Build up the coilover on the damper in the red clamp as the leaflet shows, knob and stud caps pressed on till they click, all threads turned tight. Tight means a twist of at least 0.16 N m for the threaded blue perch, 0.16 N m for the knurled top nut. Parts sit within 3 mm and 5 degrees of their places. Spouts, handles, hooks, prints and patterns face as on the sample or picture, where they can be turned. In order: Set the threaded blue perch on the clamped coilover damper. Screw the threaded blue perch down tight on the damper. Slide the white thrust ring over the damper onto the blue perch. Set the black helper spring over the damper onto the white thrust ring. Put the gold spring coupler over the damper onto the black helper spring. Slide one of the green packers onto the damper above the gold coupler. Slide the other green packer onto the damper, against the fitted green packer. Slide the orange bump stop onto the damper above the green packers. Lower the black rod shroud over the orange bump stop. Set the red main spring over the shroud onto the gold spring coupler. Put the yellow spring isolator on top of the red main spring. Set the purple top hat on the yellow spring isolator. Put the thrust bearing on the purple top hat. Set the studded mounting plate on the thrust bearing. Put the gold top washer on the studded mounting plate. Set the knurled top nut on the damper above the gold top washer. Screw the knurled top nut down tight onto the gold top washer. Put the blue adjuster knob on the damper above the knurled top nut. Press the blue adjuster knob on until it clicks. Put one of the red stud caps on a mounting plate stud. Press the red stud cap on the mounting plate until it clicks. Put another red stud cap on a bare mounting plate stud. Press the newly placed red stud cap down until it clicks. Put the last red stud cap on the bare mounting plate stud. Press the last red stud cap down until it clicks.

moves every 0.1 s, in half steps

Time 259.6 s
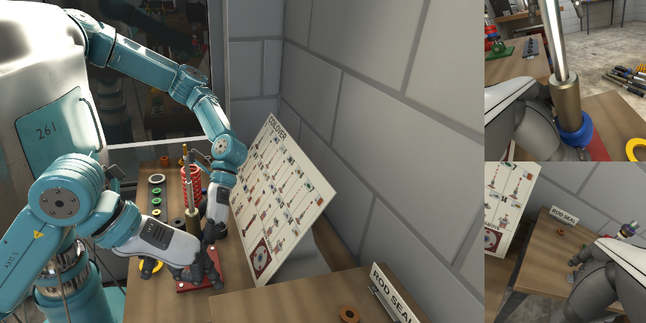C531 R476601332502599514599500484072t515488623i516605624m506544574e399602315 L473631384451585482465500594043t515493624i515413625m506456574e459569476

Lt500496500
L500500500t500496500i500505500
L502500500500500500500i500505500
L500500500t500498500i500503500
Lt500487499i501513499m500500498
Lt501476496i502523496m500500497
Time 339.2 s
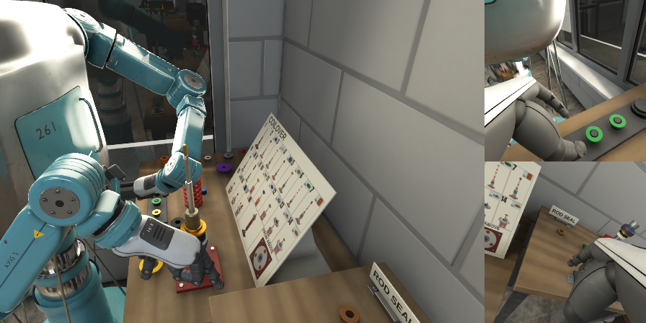C531 R476601332502599514599500484072t515488623i516605624m506544574e399601315 L434637434493584554599500513027t515482624i515424625m506457574e458572472

hold
L500498500500500500500
hold
L499506508
L495520523
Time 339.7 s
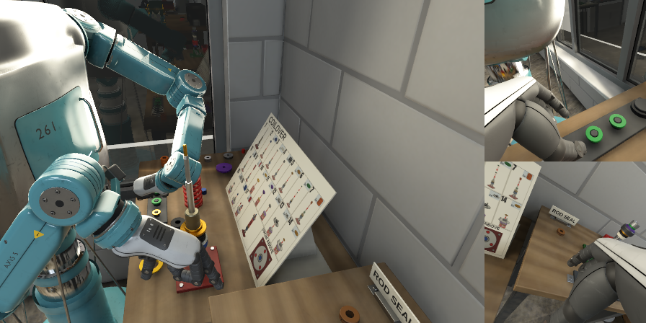C531 R476601332502599514599500484072t515488623i516605624m506544574e399601315 L434637434493584554599500513027t515482624i515424625m506457574e458572472

L492530533
L490534533
L491534527
L495532523
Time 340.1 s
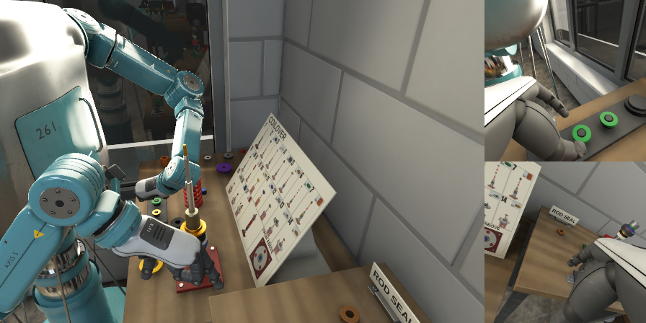C531 R476601332502599514599500484072t515488623i516605624m506544574e399601315 L432644441493584554599500513027t515482624i515424625m506457574e455574477

L498530518e496504504
L500528514
L499520510
hold
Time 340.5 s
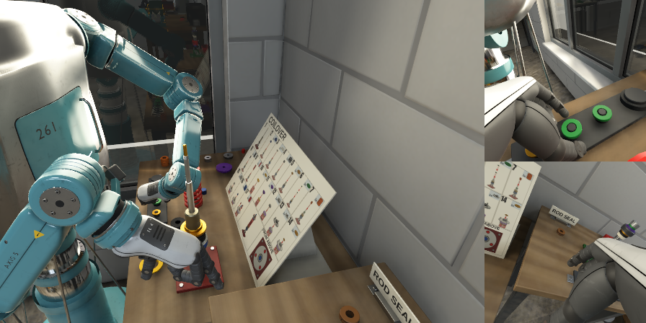C531 R476601332502599514599500484072t515488623i516605624m506544574e399602315 L432650444493584554599500513027t515482624i515424625m506457574e454575477

hold
hold
Lt500495500i500505500
hold
Lt500495500
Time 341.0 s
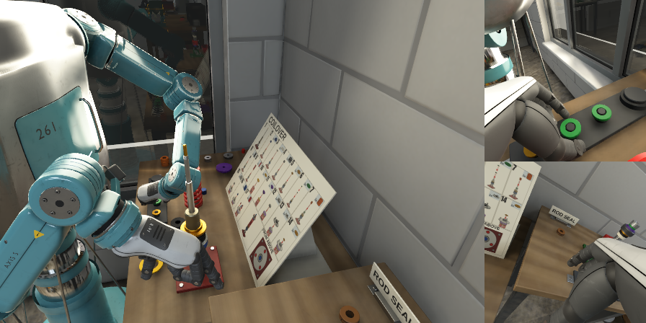C531 R476601332502599514599500484072t515488623i516605624m506544574e399602315 L432650444493584554599500513022t515479624i515427625m506457574e454575477

Lt500496500i500505500
Lt500496500
Li500505500
Lt500496500i500505500
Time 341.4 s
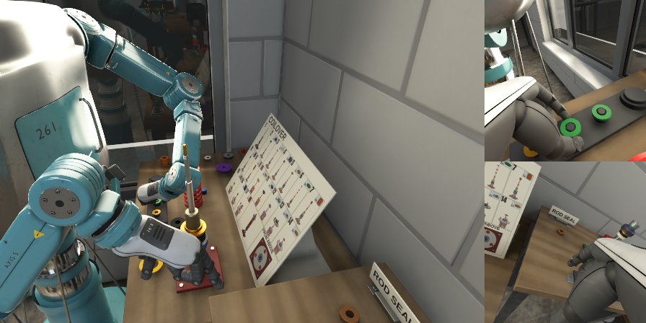C531 R476601332502599514599500484072t515488623i516605624m506544574e399602315 L432650444493584554599500513016t515475624i515431625m506457574e454575477

Lt500496500i500505500
Lt500498499i500503499
Lt500493498i501507498m500500498
Lt501488497i502511497m500500497
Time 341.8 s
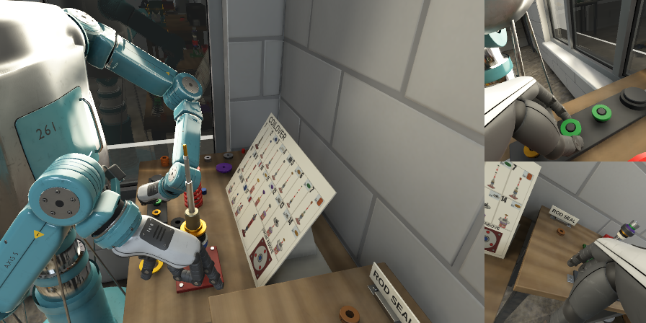C531 R476601332502599514599500484072t515488623i516605624m506544574e399602315 L432650444493584554599500513015t515474624i515433625m506457574e454575477

Lt501487497i502511497m500500497
Lt501487497i502512497m500500497
Lm500500497
Li501512497m500500497
Lm500500497
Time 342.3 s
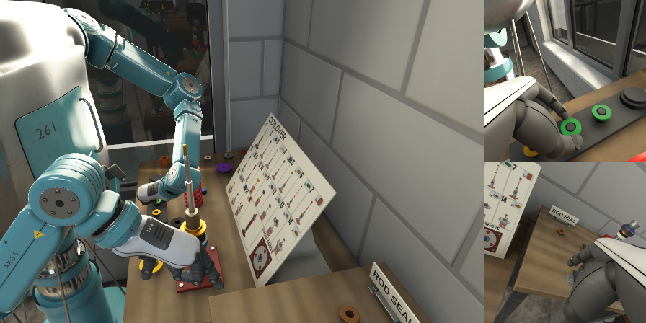C531 R476601332502599514599500484072t515488623i516605624m506544574e399602315 L432650444493584554599500513013t515473624i516434625m506456568e454575477

hold
L500496500m500500497
L500478500
L502456498m500500497
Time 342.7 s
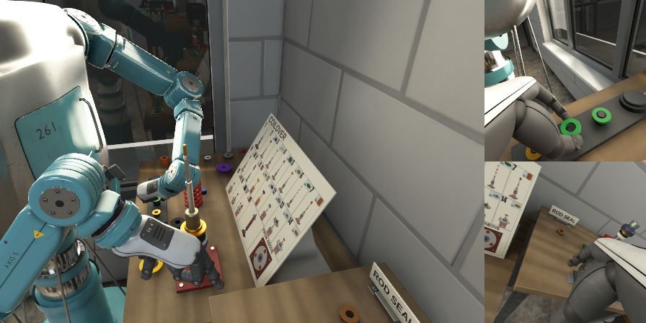C531 R476601332502599514599500484072t515488623i516605624m506544574e399602315 L432647444493584554599500513013t515473624i516434625m506456565e455575478

L503436494500494500500
L503420490500490500500
L504406485500486500500m500499499
L504398481500482502500
